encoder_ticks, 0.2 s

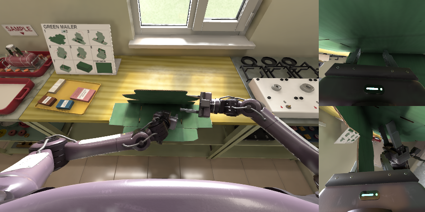R joints 17 54 -32 97 -41 35 7, 488 -114 978, 23 96 -16, -88 13 -45, 50. L joints 36 27 -84 105 19 -59 53, 491 -55 878, 74 -28 -61, 36 93 0, 68. Torso joints 767. Base. Head 0 54. Camera 124 -1 1468, 58 0 -81, 0 -100 0
2241,2667,1681,3155,1584,2449,2124,50,2461,2359,1089,3244,2259,1381,2648,68,767,0,0,2048,2048,2668

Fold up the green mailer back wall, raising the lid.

2192,2696,1678,3196,1638,2428,2032,50,2443,2356,1104,3226,2223,1383,2660,68,766,0,0,2048,2049,2668
